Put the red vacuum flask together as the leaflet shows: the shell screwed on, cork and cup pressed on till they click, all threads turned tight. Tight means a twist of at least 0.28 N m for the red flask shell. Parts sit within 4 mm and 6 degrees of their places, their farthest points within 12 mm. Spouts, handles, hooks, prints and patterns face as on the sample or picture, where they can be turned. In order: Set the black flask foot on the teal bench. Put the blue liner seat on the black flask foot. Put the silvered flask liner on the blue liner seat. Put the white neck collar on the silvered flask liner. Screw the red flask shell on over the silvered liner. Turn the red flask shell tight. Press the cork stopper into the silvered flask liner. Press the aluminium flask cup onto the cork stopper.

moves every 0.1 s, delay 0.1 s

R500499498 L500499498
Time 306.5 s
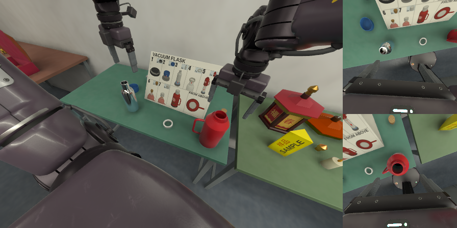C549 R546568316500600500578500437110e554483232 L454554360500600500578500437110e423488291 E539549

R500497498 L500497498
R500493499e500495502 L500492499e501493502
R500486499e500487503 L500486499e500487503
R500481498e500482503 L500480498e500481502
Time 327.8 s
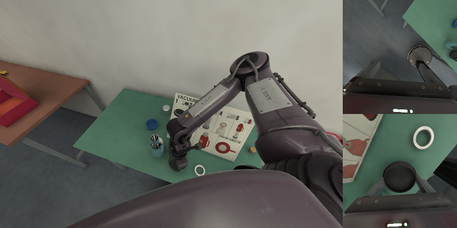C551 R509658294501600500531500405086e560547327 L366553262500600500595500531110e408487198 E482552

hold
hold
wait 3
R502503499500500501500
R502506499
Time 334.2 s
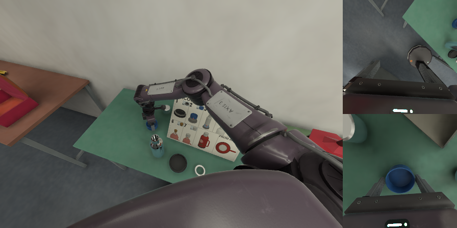C551 R467663356499600500531500405077e524556321 L366553262500600500595500531110e408487198 E482552

hold
hold
R502493498
R503486496
R506474492
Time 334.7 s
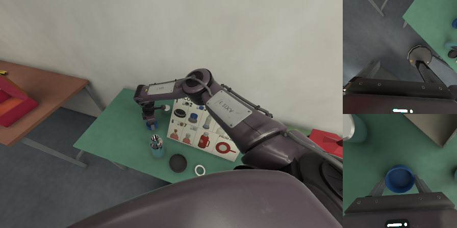C551 R467661355499600500531500405076e525554322 L366553262500600500595500531110e408487198 E482552

R509464489
R513458483
R518458477499500499500
R524462474
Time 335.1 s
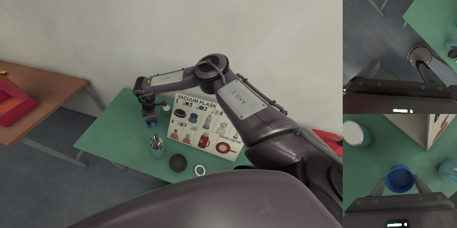C551 R471646349499600500531501405076e537542325 L366553262500600500595500531110e408487198 E482552

R528467474
R531474476
R530481478
R527487481
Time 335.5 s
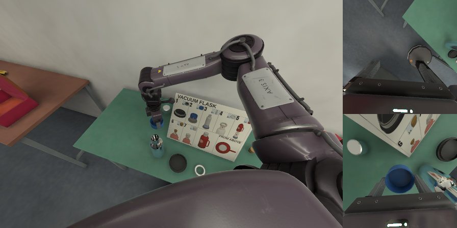C551 R483633339500600500531500405076e552534326 L366553262500600500595500531110e408487198 E482552

R523492483
R523495482
R526498478
R529503470e525499496
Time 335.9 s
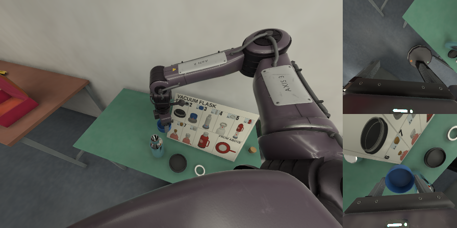C551 R493630331500600500531500405076e563533325 L366553262500600500595500531110e408487198 E482552

R530509463e524502496
R526516458e517508498
R520522456e509513501
R514525457e499516503
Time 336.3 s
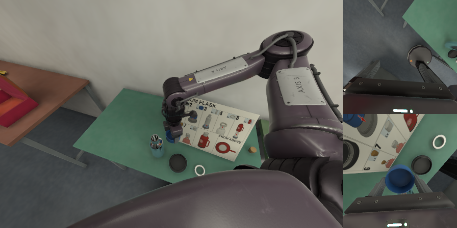C551 R505635315500600500531500405076e571535324 L366553262500600500595500531110e408487199 E482552

R511528459e495519505
R508530464e489522505
R506529470e486520505
R504522480e491517503
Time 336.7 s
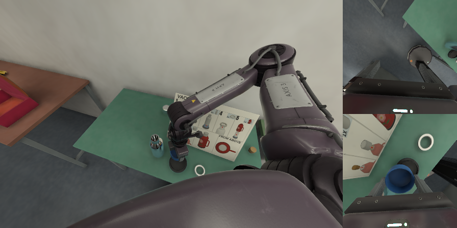C551 R509647298500600500531499405076e567544326 L366553262500600500595500531110e408486199 E482552

R502513488e495512501
R502507494e498505501
Le498499502
hold
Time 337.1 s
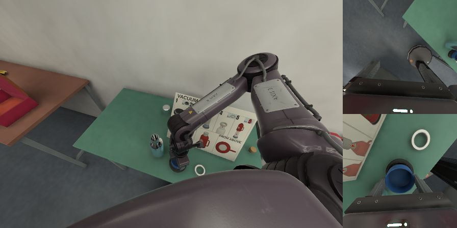C551 R510654294500600499531499405076e565549327 L366554262500600500595500531110e407488198 E482552

hold
hold
hold
hold
R501503500
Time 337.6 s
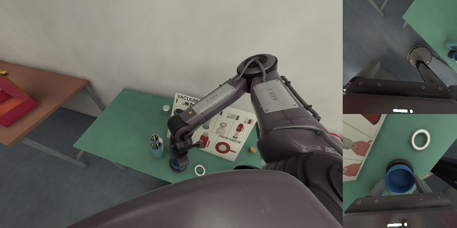C551 R510653294500600499531499405076e565548327 L366553262500600500595500531110e408487198 E482552

R502508500501500501500
R502511500
R501511500
R501510500
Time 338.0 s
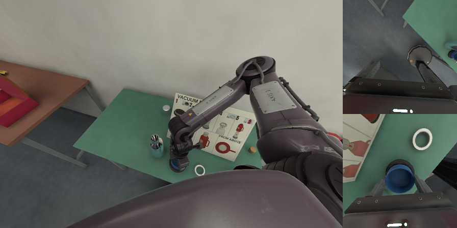C551 R510657294500600500531500405076e565551327 L366553262500600500595500531110e407487198 E482552

R501508500
R501505499
hold
hold
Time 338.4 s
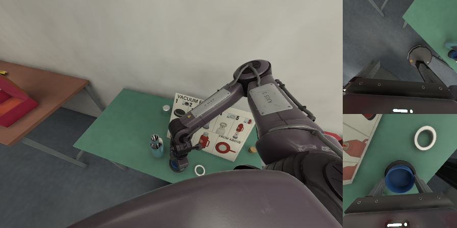C551 R510660294500600500531500405076e565552327 L366553262500600500595500531110e407487198 E482552

R501501499500500500519
hold
hold
hold
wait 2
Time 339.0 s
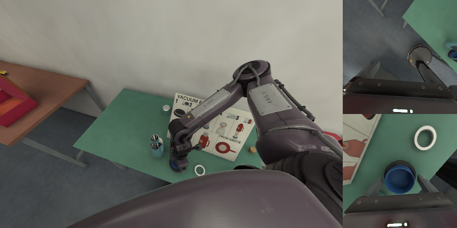C551 R510660294500600500531500405095e564552327 L366553262500600500595500531110e408487198 E482552

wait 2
R500494500500501500500
R499487501500502500500
R498476502500503499500
R495466503500504498500e492478501
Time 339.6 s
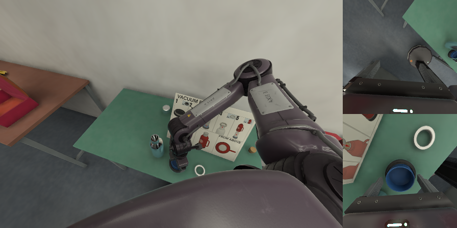C551 R509654295500600500528500404095e565549327 L366553262500600500595500531110e408487198 E482552

R491459505501507496500e488471501
R489455507501509495500e485469499
R487454508501510495500e481458495
R485454510501511495496e477448490
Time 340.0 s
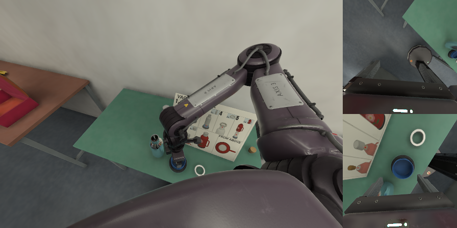C551 R505638297506600501518500402095e558534326 L366553262500600500595500531110e408487198 E482552

R483456510500512494500e476450486
R480458510500512494500e475457483
R475463512500513493500e470463481
R472470514499513493496e466474483
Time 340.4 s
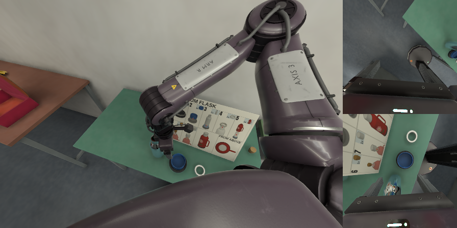C551 R496619302515599500500500400091e547514319 L366553262500600500595500531110e408487199 E482552

R472483514499512494500e464484485
R475496513499511495496e464493488
R483503510500508496500
R490505506500504498496
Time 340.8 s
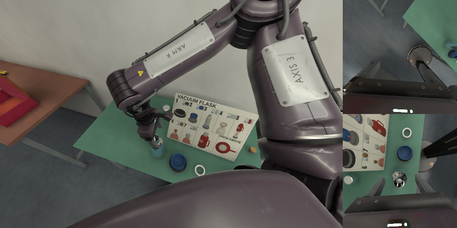C551 R484613308524597495482499402084e533510313 L366553262500600500595500531110e408487198 E482552

hold
R501501499500501500496
hold
R501500499500500500496
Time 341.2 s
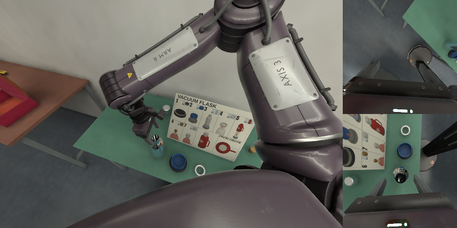C551 R482614309525597494479499402076e531511313 L366553262500600500595500531110e408487198 E482552

hold
R501499500500500501496
hold
R502499499501500500496
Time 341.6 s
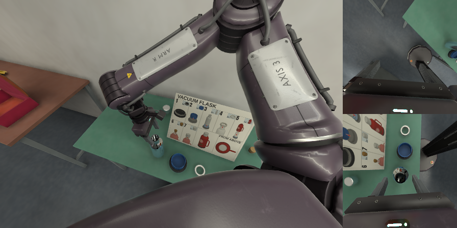C551 R482614309525597494479499402068e532511314 L366553262500600500595500531110e408487198 E482552

hold
R501500499
hold
R501504499
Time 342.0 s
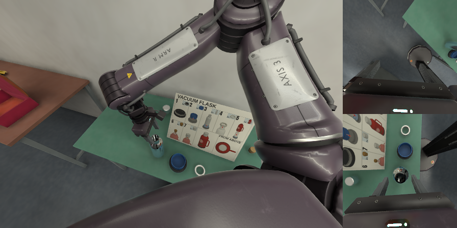C551 R482614309525597495479500402064e531511313 L366553262500600500595500531110e408487198 E482552

R502509499499499500500
R502515499499499500497
R502518499
R501516499
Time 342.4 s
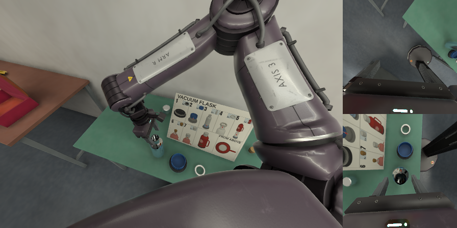C551 R482619309525597494480499402064e530514315 L366553262500600500595500531110e408487198 E482552

R501511499501500500497
R502505499501500500497
hold
hold
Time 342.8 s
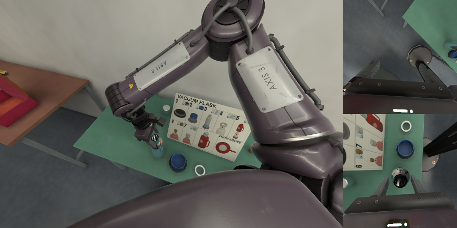C551 R482623309525597495480500402061e529516315 L366553262500600500595500531110e408487198 E482552

R501499499
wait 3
R501500499500500500485
R501500500500500500473
hold
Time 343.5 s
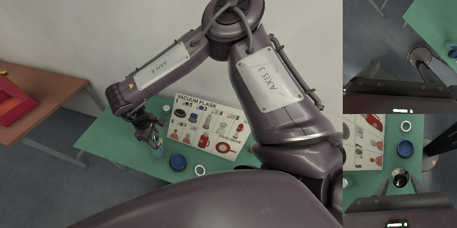C551 R482623309525597495480500402061e528516315 L366553262500600500595500531110e408487198 E482552

R501499499
hold
hold
hold
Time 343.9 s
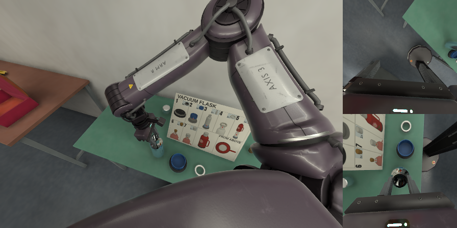C551 R482623309525597495480500402038e528516315 L366553262500600500595500531110e408487198 E482552

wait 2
R503495499500501500500
R505488498
R508478496500503500500
R512470494500504500500
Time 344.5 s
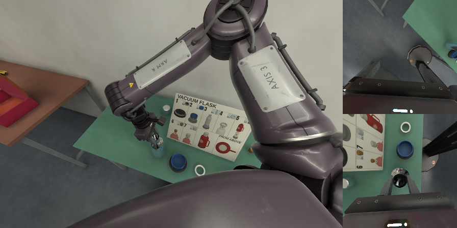C551 R483620308526596494478500402038e531513315 L366553262500600500595500531110e408487198 E482552

R519469490500505500500e523480495
R524471487500507500500e526475490
R526477485500508500500e526480491
R527482484500507500500
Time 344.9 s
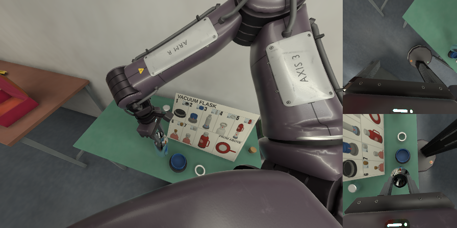C551 R491607304525597492469500405038e543504312 L366553262500600500595500531110e408487198 E482552

R530488483500507500500
R532494482500508500500
R530503484500507500500
R525510487500505499500
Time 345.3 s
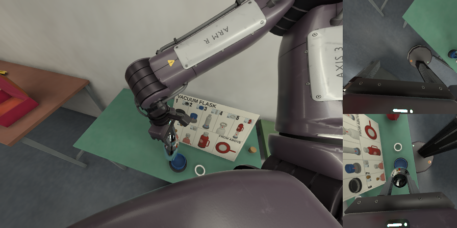C551 R504603297523597490459500409038e557504313 L366553262500600500595500531110e408487199 E482552

R517512490499504499500
R509510494
R504505497
hold
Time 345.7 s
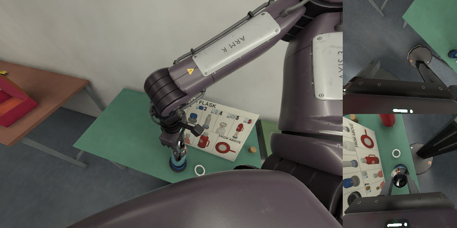C551 R510608294524596488454500411038e559506314 L366553262500600500595500531110e408487198 E482552

R502499499
hold
hold
hold
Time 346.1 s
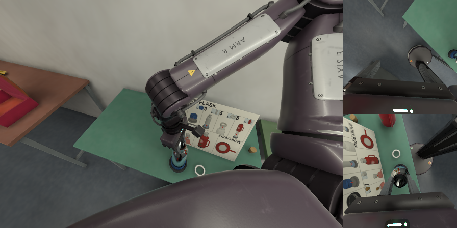C551 R510608294523596488454500411038e560506314 L366553262500600500595500531110e408487199 E482552

hold
R501504500
R501509500501500501500
R501511500
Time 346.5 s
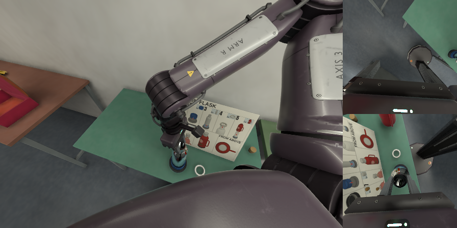C551 R510610294523597488454500411038e559507315 L366553262500600500595500531110e408487199 E482552

R501512499
R501513499
R501513499e493505504
R501511500e494504503
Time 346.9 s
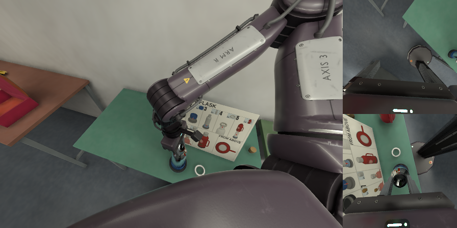C551 R510616294523597489454500411038e557510317 L366553262500600500595500531110e408487198 E482552

R501508499e495504503
R501504499e497503502
Re499501500
hold
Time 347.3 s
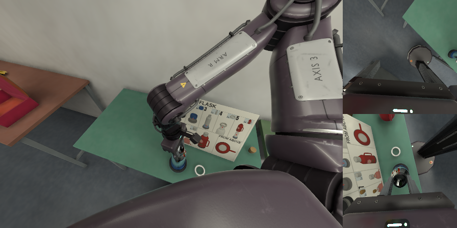C551 R510618294523597488454500411038e555511318 L366553262500600500595500531110e408487199 E482552

hold
R502501499500500500518
hold
hold
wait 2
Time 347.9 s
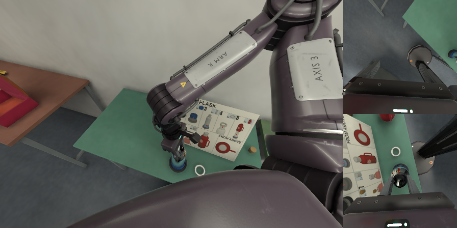C551 R510618294523597488454500411039e555511318 L366553262500600500595500531110e408487199 E482552

hold
hold
hold
R501494500
R501487500
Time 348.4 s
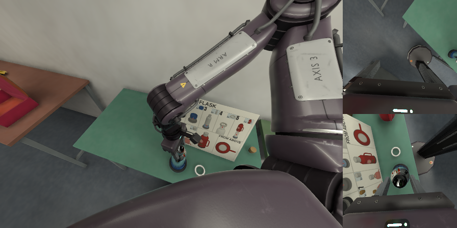C551 R510618294523597488454500411056e556511317 L366553262500600500595500531110e408487199 E482552

R502476499
R502466498
R502462499
R501463499e512481485
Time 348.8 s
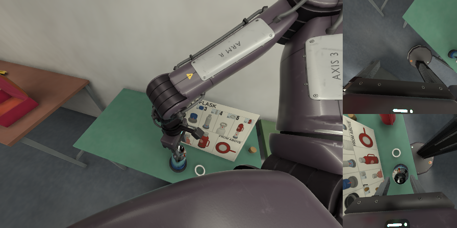C551 R510607294523597489454500411056e562505313 L366553262500600500595500531110e408487198 E482552

R501472499e508483486
R501483499e504488490
R501493500e500494495
Re499497498
